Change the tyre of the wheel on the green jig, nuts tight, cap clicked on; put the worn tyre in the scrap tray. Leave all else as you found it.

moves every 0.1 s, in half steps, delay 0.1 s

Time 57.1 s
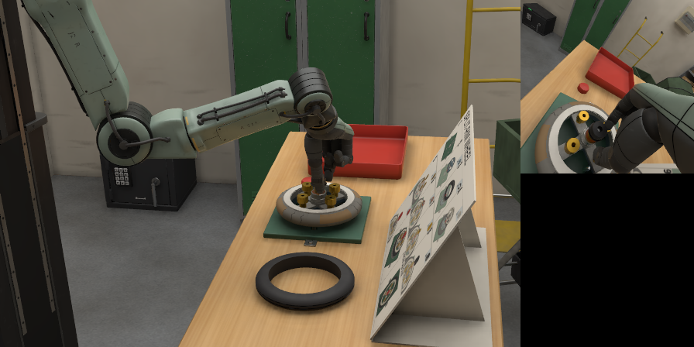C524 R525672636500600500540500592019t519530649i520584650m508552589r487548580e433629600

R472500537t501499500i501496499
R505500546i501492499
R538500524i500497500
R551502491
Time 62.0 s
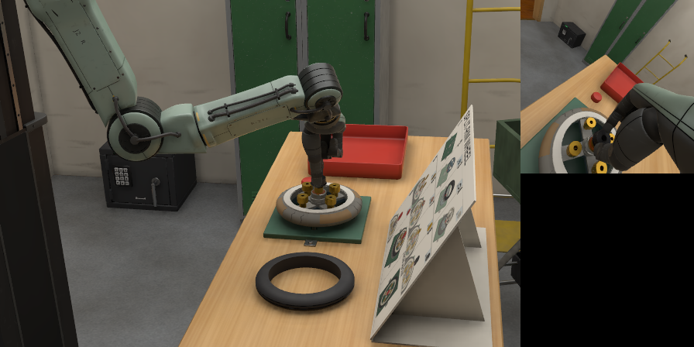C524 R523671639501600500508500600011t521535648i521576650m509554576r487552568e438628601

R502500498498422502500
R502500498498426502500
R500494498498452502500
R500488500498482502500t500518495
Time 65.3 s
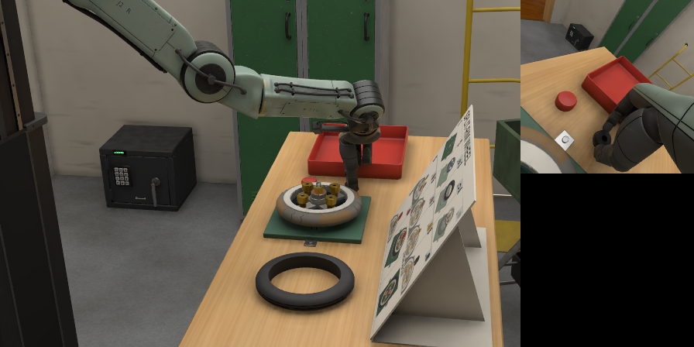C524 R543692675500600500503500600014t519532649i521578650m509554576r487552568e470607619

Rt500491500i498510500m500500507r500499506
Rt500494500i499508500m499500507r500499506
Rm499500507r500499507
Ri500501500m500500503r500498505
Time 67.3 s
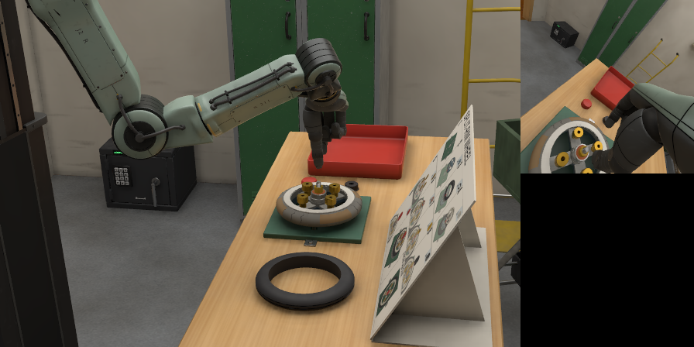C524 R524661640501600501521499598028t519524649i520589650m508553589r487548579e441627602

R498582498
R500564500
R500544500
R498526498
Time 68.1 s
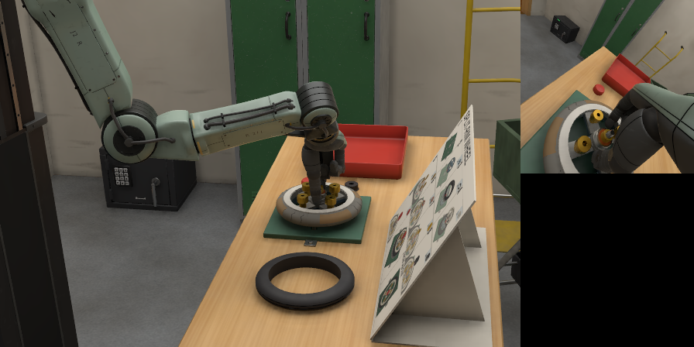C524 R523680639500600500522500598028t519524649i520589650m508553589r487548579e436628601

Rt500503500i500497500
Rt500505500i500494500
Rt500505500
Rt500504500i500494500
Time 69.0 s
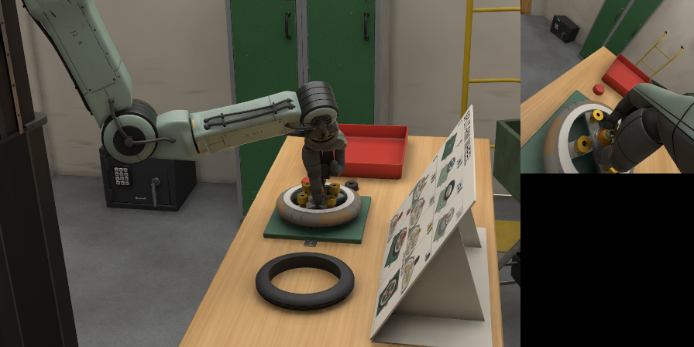C524 R523680639500600500522500598016t519531649i520580651m508553589r487548579e436628601

Rt501509498i502489497m500499496r500500496
R500494500t501510498
R500474500t500511497i501489497m500500496r500500496
R500450500m500500496r500500497
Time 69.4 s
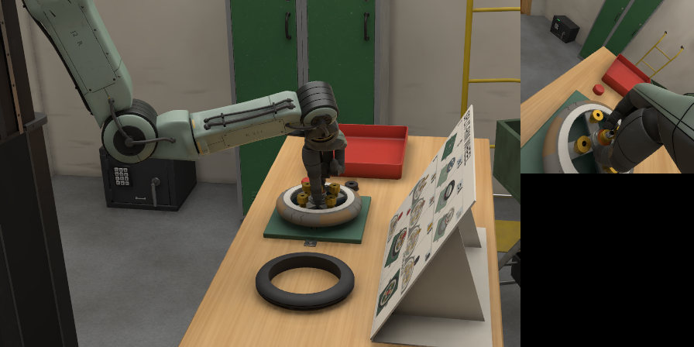C524 R523679639500600500522500598015t520531649i521579650m508552586r487548576e436628601

R498432500t501510498m500500496r500500497
R492428490502504500500m500500496r500501497
R473442462502514502500
R453468438500522502500m500500496r500501497
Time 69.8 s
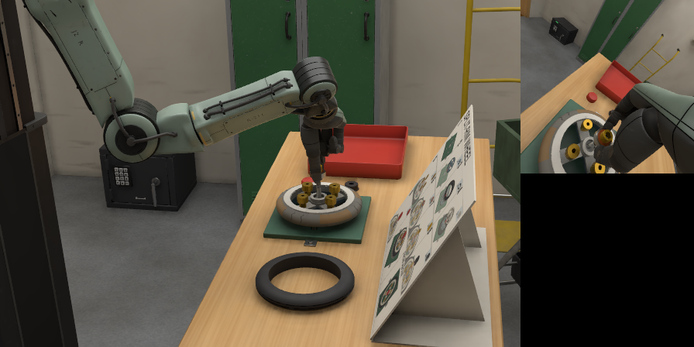C524 R523666639501600500523500597015t519531648i520578650m508552582r487549572e437628601

R439500423500524502500
R436524419500524502500m500500497r500501497
R440542421500522500500
R445556428498520500500t502511498m500501498r500501498
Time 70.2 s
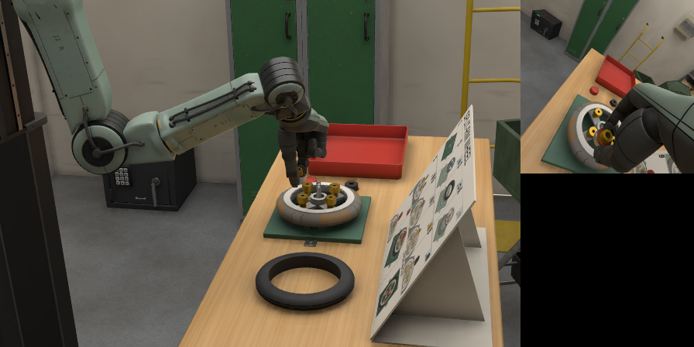C524 R511664623500600501540499592015t519531649i520578650m508552578r487550569e421632598

R447570435498520502500
R454578442498518502500
R468584457498514502500
R481580474498512500500
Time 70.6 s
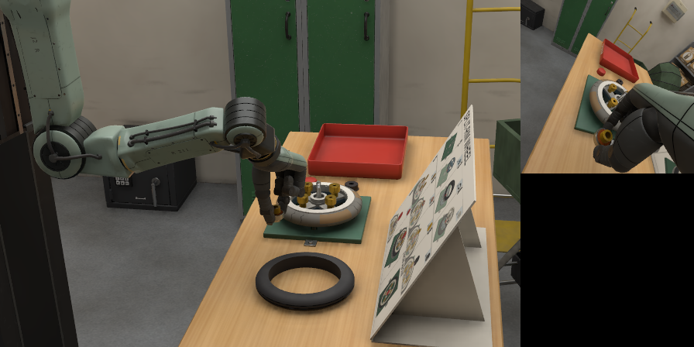C524 R500678609500600501553499585015t520531649i520578650m508553576r487551567e405633599

R492558488
R496534497
hold
Rt500508498i501492498m500501500r499501500
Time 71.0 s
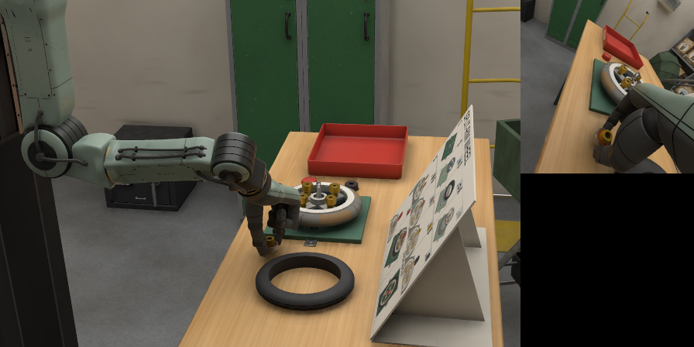C524 R497691605500600500557500582015t520531649i520578650m508553576r487551567e401633600

Ri501493499
Rt500505499i501496499m500500502r500500501
Rt500503499i500497499m500499501
Rt500501500i500499500
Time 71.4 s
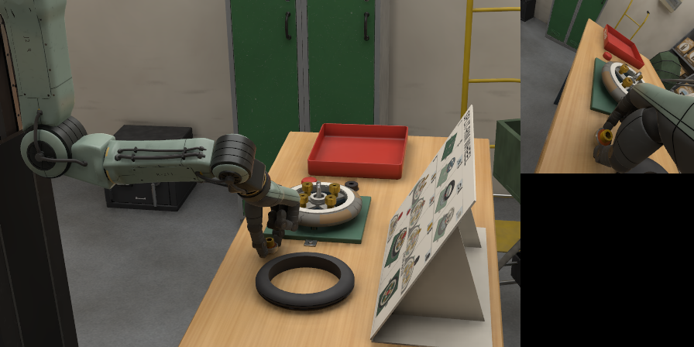C524 R497692605500600500557500582016t520532648i520579650m508554576r486552567e401633600

Rt500499500i500499500m500500499r500500499
Ri500500499
Rt500499500i500500499
R500502500i500501500
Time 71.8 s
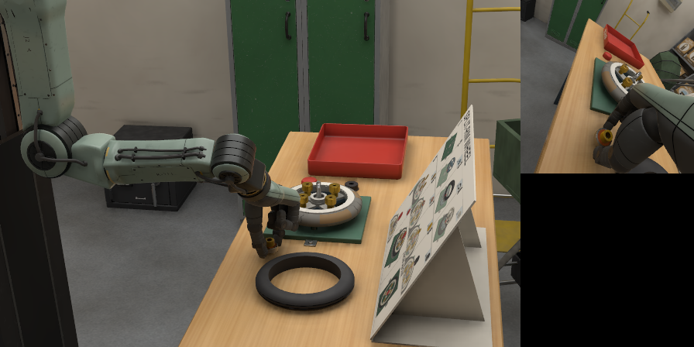C524 R497691605500600500557500582018t520530649i520580650m508554576r486551567e401633600

Rt500496500i499504500
Rt500495500i499507500m500499505r500499505
Rt500496500i499505500m500500507r500497507
Rt500499500m500500507r500498509
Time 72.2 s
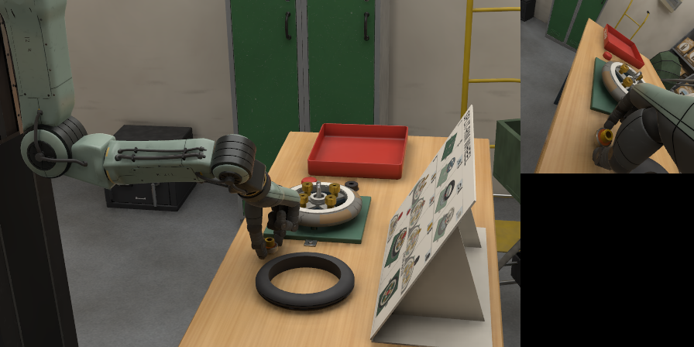C524 R497692605500600500557500582023t520527649i520584650m508553577r486551568e401633600

R500492500m500500507r500499507
R500470500m500500503r500500505
R502448500500502500500m500500503r500500503
R506430503500504500500m500500503r500500502
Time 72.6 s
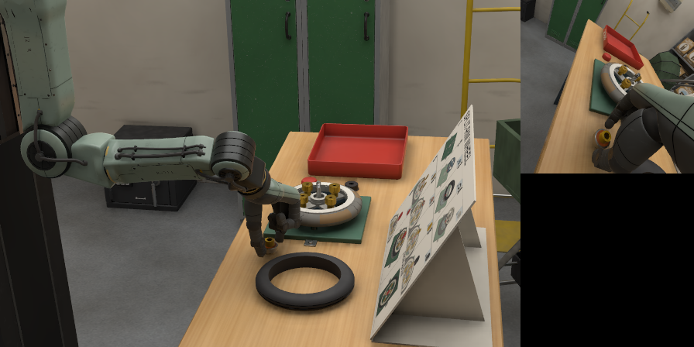C524 R497690605500600500557500582025t519526649i519587650m508553585r486549577e401633600

R516424513502508502500
R541430532502516502500
R562442549500522500500m499500502
R574454559500524500500
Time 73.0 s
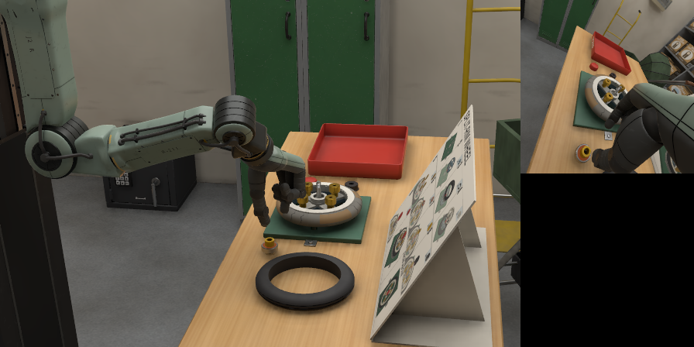C524 R501673609500600500563500578025t519526649i519587650m508553588r486548580e404633599

R578462562500524500500
R577468564500524500500
R576482561502524498500
R565512553502522498500
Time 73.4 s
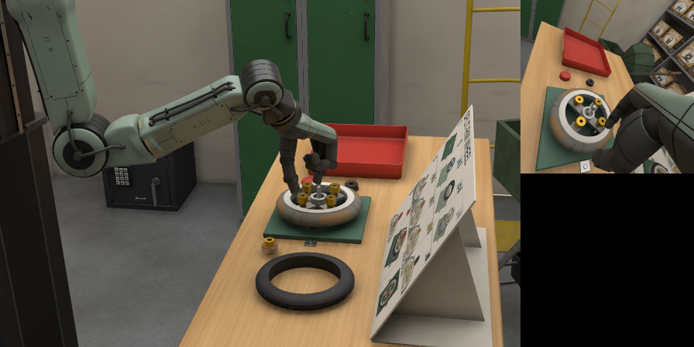C524 R518665622499600499576501565025t519526649i519587650m508552590r486549580e417633599

R549540540500520498500
R525560519500512498500
R506562503
R496550497
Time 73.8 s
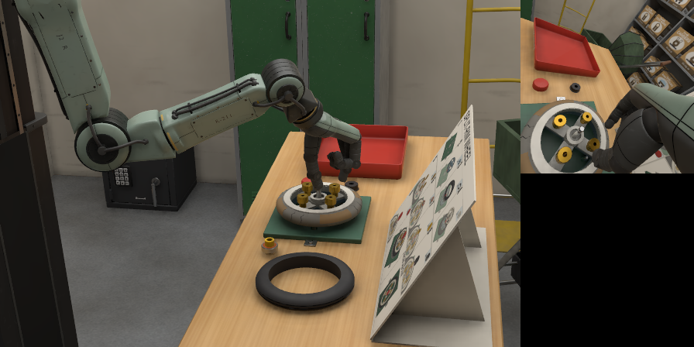C524 R529671631499600500584501554025t519526649i519587650m508552590r486549580e423632601

R498532498
R500516498
hold
hold
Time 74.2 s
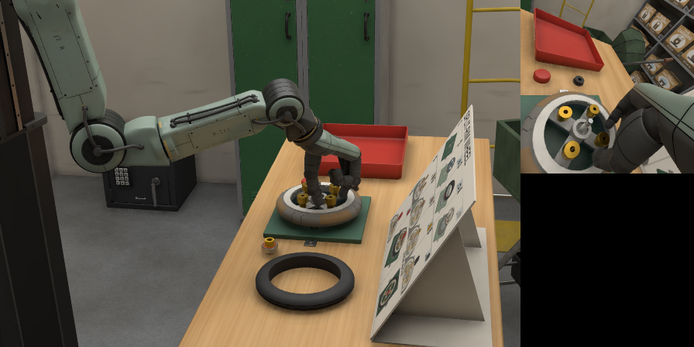C524 R529679631500600500584500554025t519526649i519587650m508552590r486549580e421632600

R498500500
Rt500502500i500497500
Rt500505500i501495500
hold
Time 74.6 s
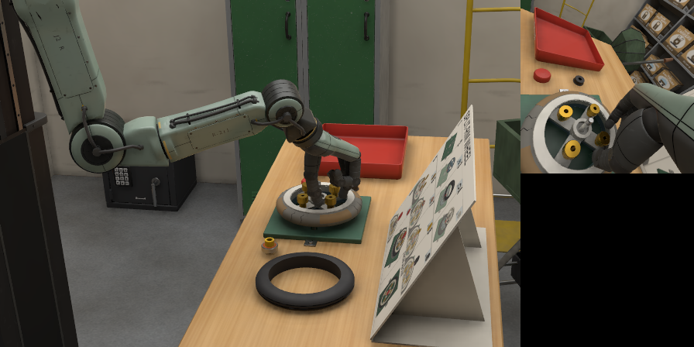C524 R528679631500600500584500554024t520526649i519586650m508552590r486549580e421632600

Rt500504500i501495500
Rt499500500i500499500
Rt500504499i500495499m500500499r500500499
Rt500501500i500498500m501500500r500500501
Rr501500500
Rt500504499i500496499m500500499r500500499
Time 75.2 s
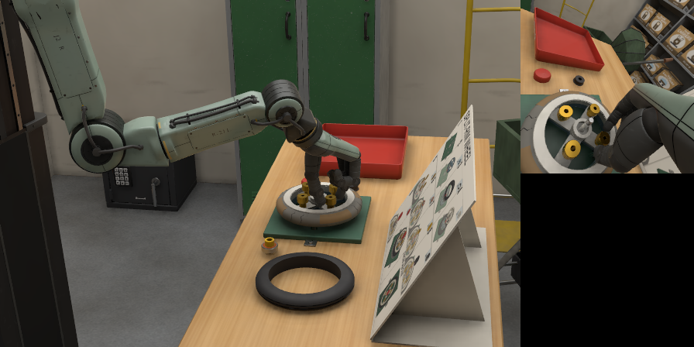C524 R528679631500600500584500554014t520532648i521579650m508552589r486548580e421632600

Rt500501500i499500500m499500500r500499500
R503500496t500502500i500498500r499500500
R509500485t500504499i500496499m500500498r500500498
R508500477t500499500i500501500m500500501r500501500
R494498478r500500501
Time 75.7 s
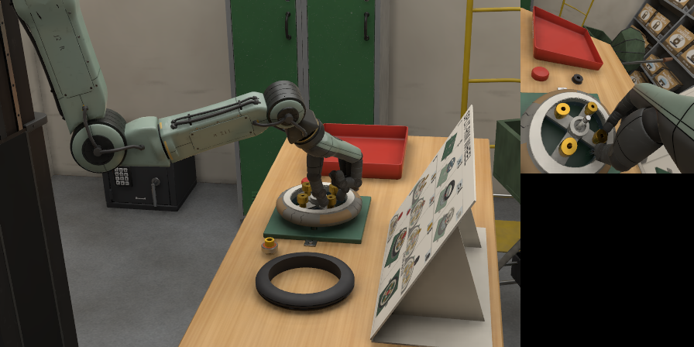C524 R530679629500600500584500554009t520536648i521576649m508552588r486548578e422632600

R480498490t500497501
R470500521
R476500542
R503502545
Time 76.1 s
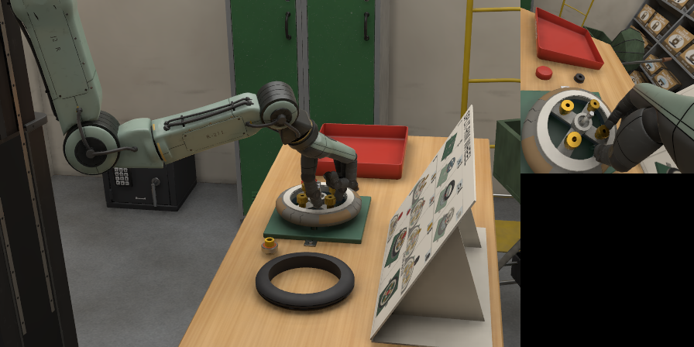C524 R526679629500600500584500553016t519533648i520585651m508552590r486548580e418632600

R533502529i501494499
R545500490i500498500
R528500459
R495498452t495504499
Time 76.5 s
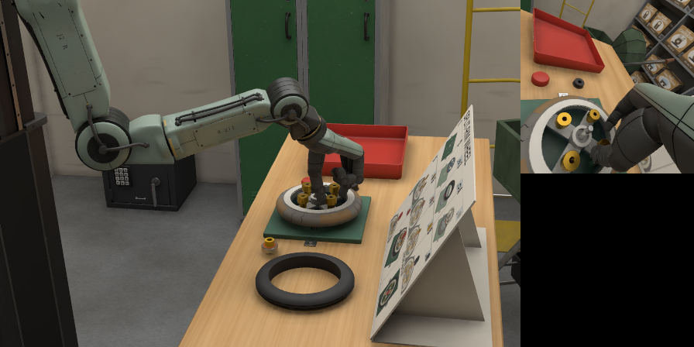C524 R531679632499600500584501554019t525527650i521579650m508552590r486548580e423632601

R467498471500500498500t495507499
R455500510t499502500
R472500541
R505502546
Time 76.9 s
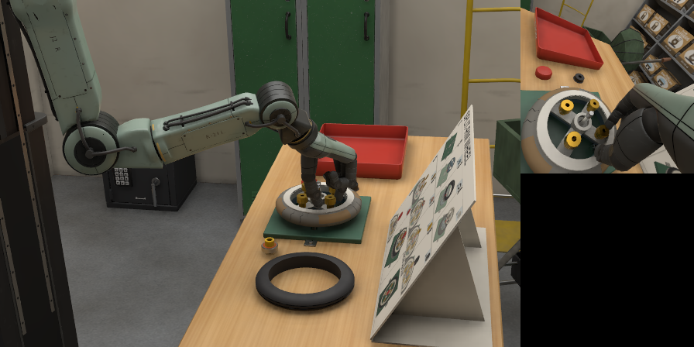C524 R526678629501600500585499553016t519534649i519585651m508552590r486548580e418632600

R534502527i501494499
R543500490i500499500
R528500461
R495498454t496504499
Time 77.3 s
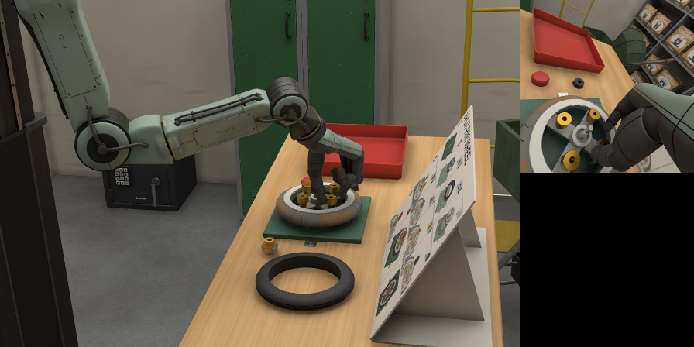C524 R531679632499600500584501554019t524528650i521579650m508552590r486548580e423632601

R467500471t496507499
R457500510t499502500
R472500539
R505502546
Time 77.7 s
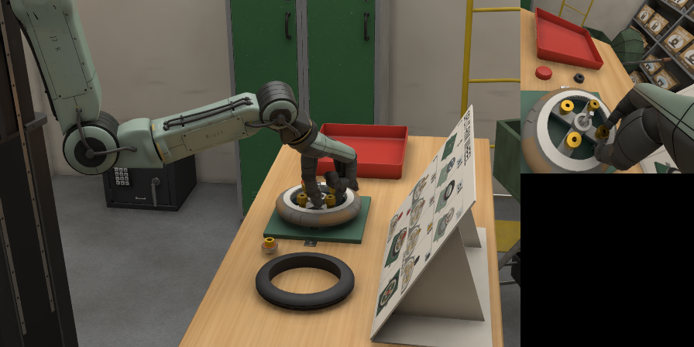C524 R526678629501600500585499553016t519534649i519585651m508552590r486548580e418632600

R534500527t501499500i501494499
R543498490i500498500
R528500461i500500499
R495500454t496504499i500501500
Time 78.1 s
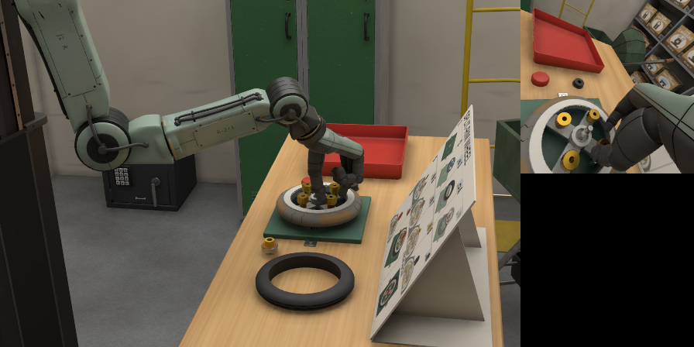C524 R531678632499600500584500554019t524528650i521579650m508552590r486548580e423632601

R467500471t495507498
R457500510t498503499
R472500539t500501500
R505502546t501499500i501494499
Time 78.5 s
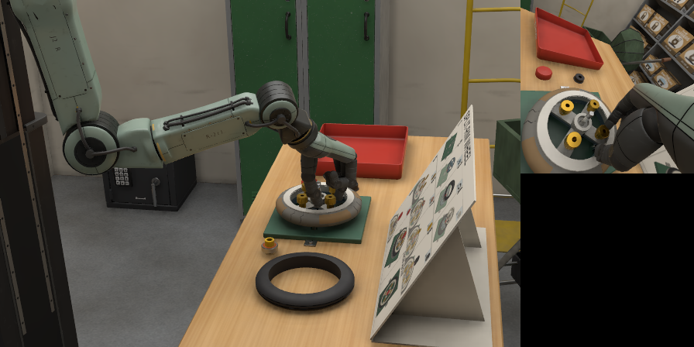C524 R526678629501600500585499553015t519534648i520585651m508552590r486548580e418632600

R534500527i500494499
R543500490
R528500461i499500500
R495498454
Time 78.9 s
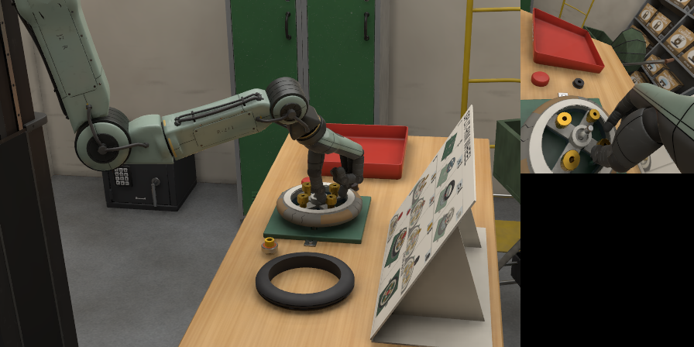C524 R531679632499600500584501554019t524528649i520579650m508552590r486548580e423632601

R467500471t495507499i500501500
R457502510t498502500
R472500539t500501500
R505502546i501494499
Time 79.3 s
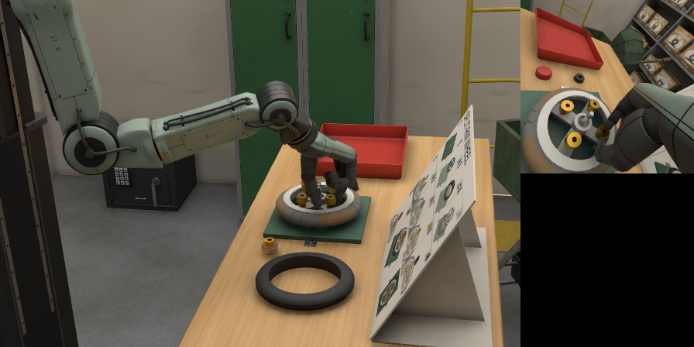C524 R526678629501600500585499553016t519534648i519585651m508552590r486548580e418632600

R534500527i501494499
R543498488i500498500
R528500459
R497498455
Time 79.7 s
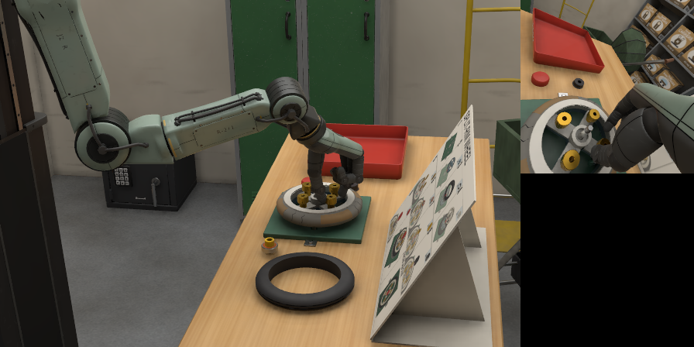C524 R531678632499600500584501554018t524528649i521579650m508552590r486548580e423632601

R466500473t495506499
R455502510t499502500
R472500539
R505502546t501499500
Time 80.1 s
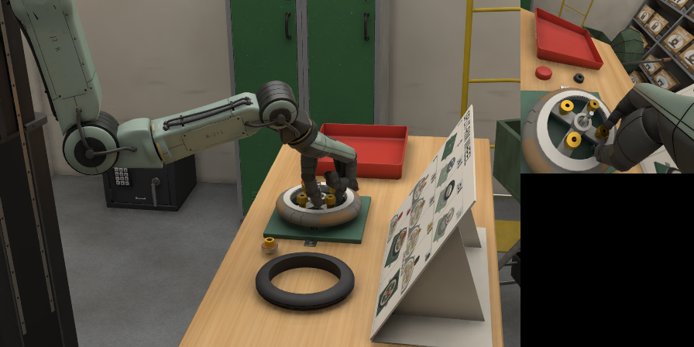C524 R526678629501600500585499553016t519534649i519585651m508552590r486548580e418632600

R533500529i501494499
R543500490i500499499
R528500459
R495498452t496504499i500501500
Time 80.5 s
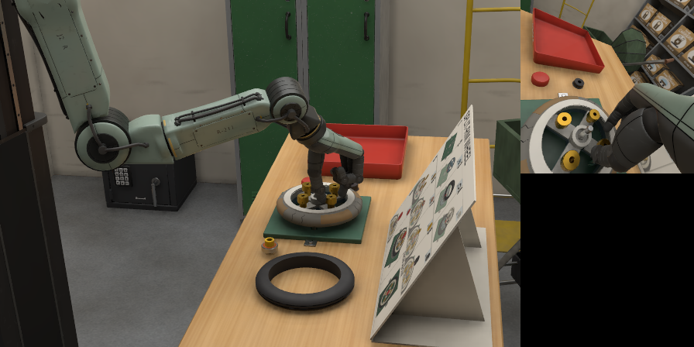C524 R531679632499600500584501554019t524528649i521578650m508552590r486548580e423632601

R466498473t495507499
R457500510t499502500
R472500539
R505502546i501494499
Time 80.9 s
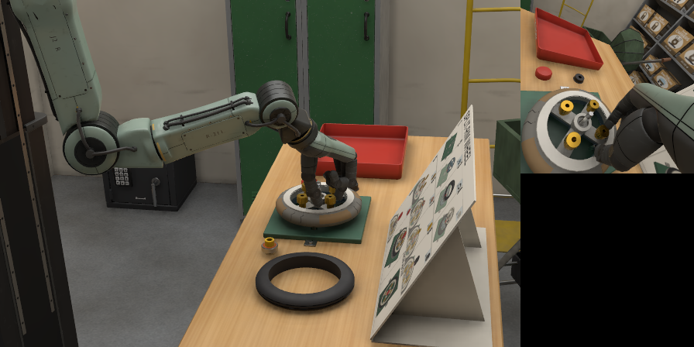C524 R526678629501600500585499553016t519534648i520585651m508552590r486548580e418632600

R533502529i500494499
R543500490
R528500459i499500500
R497498453
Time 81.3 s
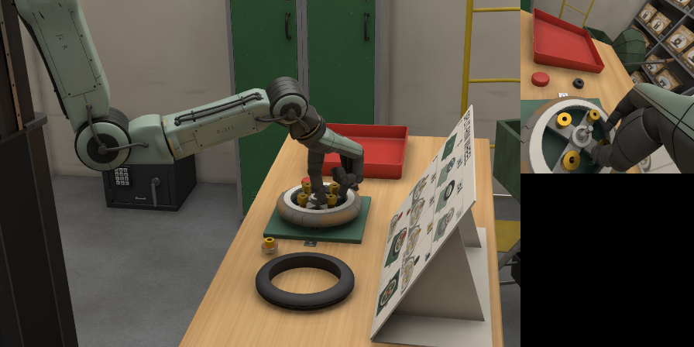C524 R531678632499600500584501554019t524528650i520579650m508552590r486548580e423632601

R467500471t496507499
R455500510t499502499
R472498541
R505502546t500499500i501494499
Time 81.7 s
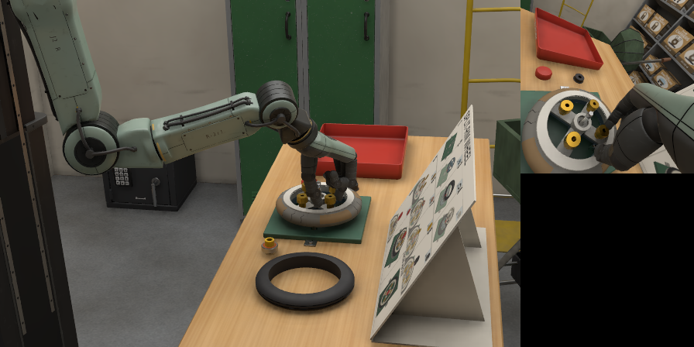C524 R526678629501600500585499553016t519534648i519585651m508552590r486548580e418632600

R534502527i501494499
R543500490i500498500
R528500461
R497498455t497504499
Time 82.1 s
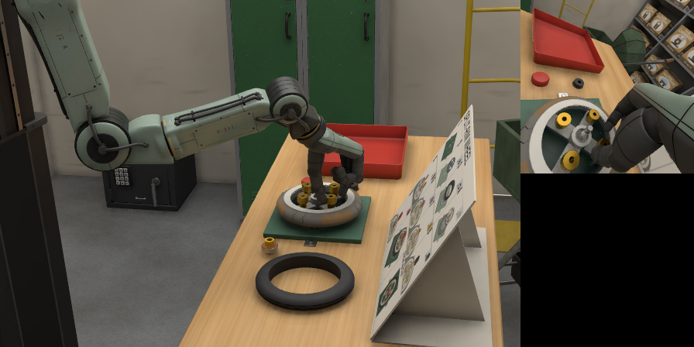C524 R531678632499600500584501554019t523527650i520579650m508552590r486548580e423632601

R466500473t497507499i500501500
R455500510t499502500
R465500534t500501500
R478502528i501494499
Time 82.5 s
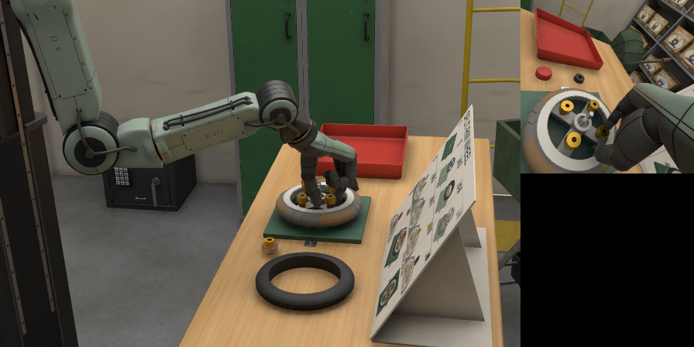C524 R526678629501600500585499553016t519534649i519586651m508552590r486548580e418632600

Ri501492499
Rt500499500i500494499
hold
hold
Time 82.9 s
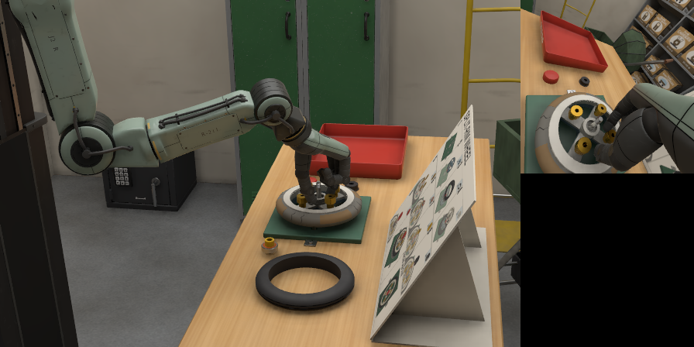C524 R524678632500600500584500554013t519533649i521579650m508552590r486548580e416633600

R522500514
R543500520
R545498497i500501500
R533500464
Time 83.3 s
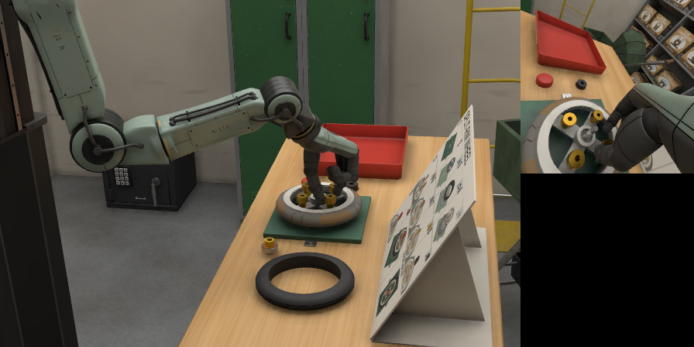C524 R529678634500600500584500554014t520531649i521577650m508552590r486548580e421632601

R503498454t497504499i500502500
R470498466t496507499
R455502502
R465500536t500501500
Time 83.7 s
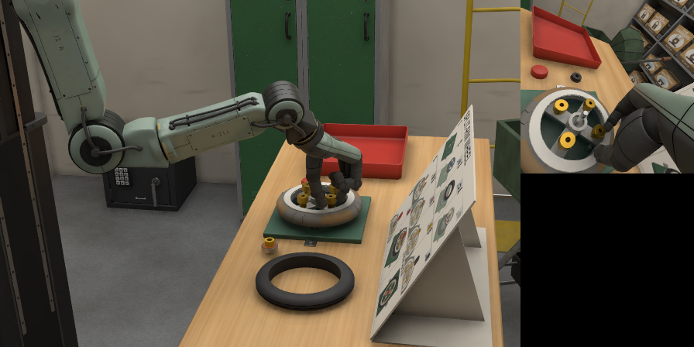C524 R528678627500600500585500553014t519533649i520580650m508552590r486548580e421632600

R497502548
R530502534t500499500i501493499
R545500497i500498500
R533500464
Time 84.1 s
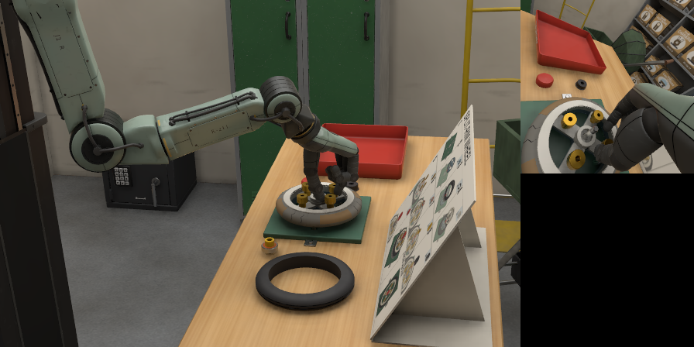C524 R529678634500600500584500554015t520532649i521579650m508552590r486548580e421632601

R501498453
R470498466t495507499
R457500502
R467500536t500501500
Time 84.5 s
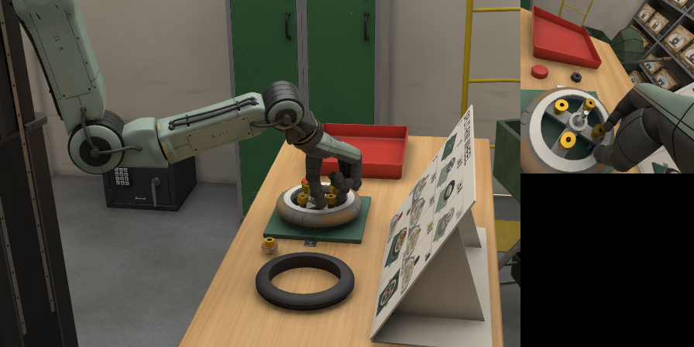C524 R528678627500600500585500553014t519533649i520581650m508552590r486548580e421632600

R497502546
R530502534i501493499
R545498498i500498500
R533500464
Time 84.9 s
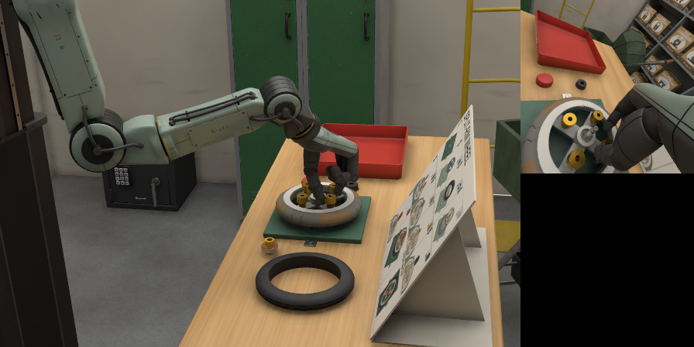C524 R529678634500600500584500554015t520532649i521579650m508552590r486548580e421632601

R501498453i500501500
R470500466t495507499
R457502502
R467500536t500501500
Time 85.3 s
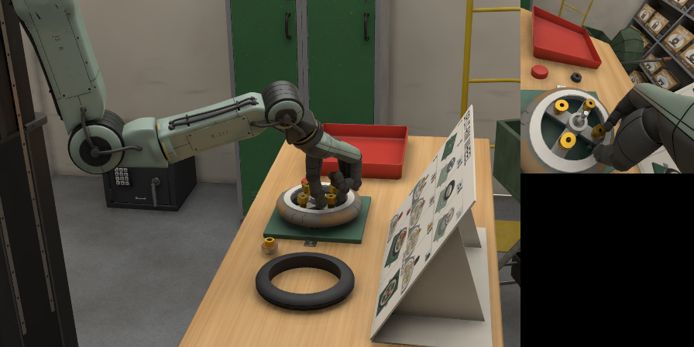C524 R528678627500600500585500553014t519533649i520581650m508552590r486548580e421632600

R497500546i500495499
R530500534i501493499
R545500498t500499500i500498500
R535500464
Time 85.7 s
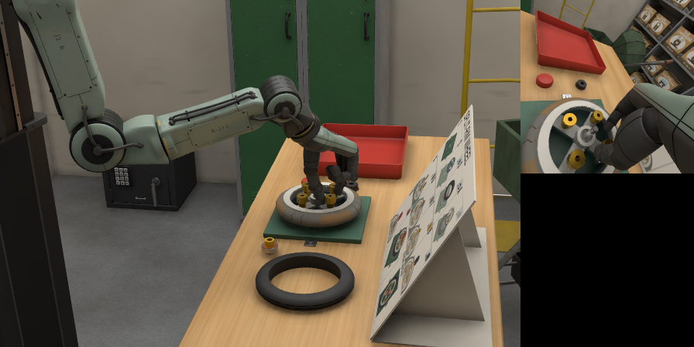C524 R529678635500600500584500554014t520532649i521579650m508552590r486548580e421632601

R501498451
R470500464t495507499
R457502502
R466500538t500501500
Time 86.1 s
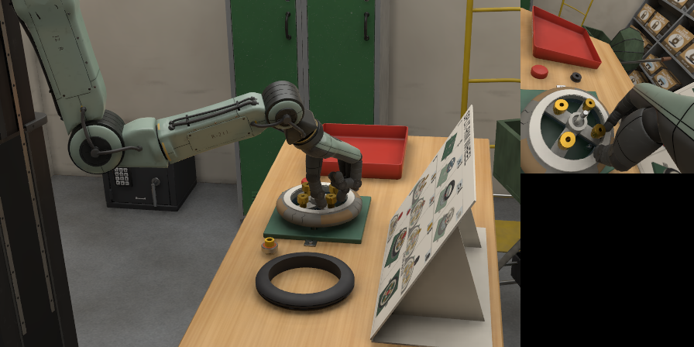C524 R528678627500600500585500553014t519533649i520580651m508552590r486548580e421632600

R497500548
R530500534i501493499
R544500496i500498500
R533500464
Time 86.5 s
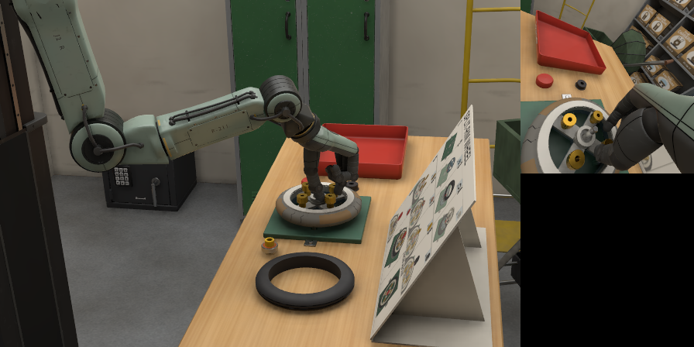C524 R529678634500600500584500554015t520532649i521579650m508552590r486548580e421632601

R503498454i500501500
R472498466t495507498
R457502502t499503499
R465500536t500501500
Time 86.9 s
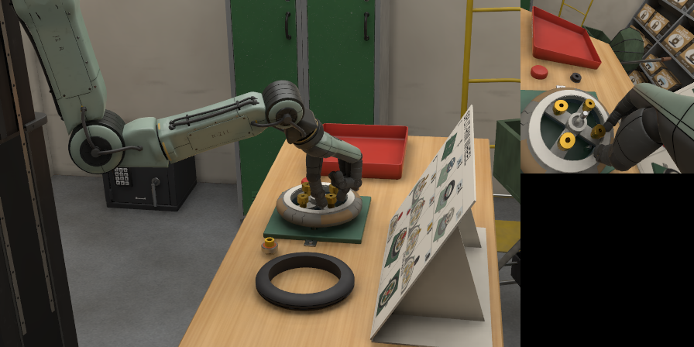C524 R528678627500600500585500553014t519534649i521580651m508552590r486548580e421632600

R497502546i500496499
R530502534t500499500i500493498
R545498498i500497499
R535500464i500499500
